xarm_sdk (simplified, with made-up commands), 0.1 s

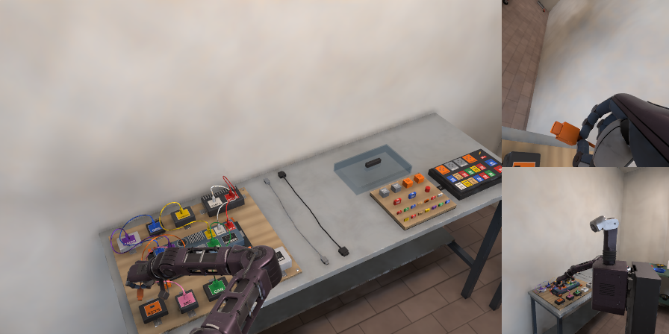R 500 -314 171, 26 -3 -96, 81 55 20, 0, tips 14 31 91, 18 43 92, 6 38 53, -8 36 47, -18 35 43. Base. Camera -316 41 1311, 52 -55 -65, -76 -65 -6
arm.set_servo_cartesian([499.5, -314.2, 170.5, 168.1, 9.7, 122.1])
arm.set_gripper_position(0)
arm.move_thumb(13.8, 30.5, 91.0)
arm.move_index(17.6, 43.4, 92.1)
arm.move_middle(5.6, 37.9, 52.8)
arm.move_ring(-8.4, 35.8, 47.1)
arm.move_little(-18.0, 34.7, 42.8)
base.move(0.0, 0.0, 0.0)

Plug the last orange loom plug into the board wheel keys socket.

arm.set_servo_cartesian([501.9, -318.0, 170.2, 166.7, 20.1, 124.6])
arm.move_thumb(15.5, 37.0, 87.6)
arm.move_index(17.5, 36.8, 88.2)
arm.move_ring(-8.6, 35.5, 46.5)
arm.move_little(-17.4, 33.9, 43.4)
base.move(-0.1, -0.3, 0.0)
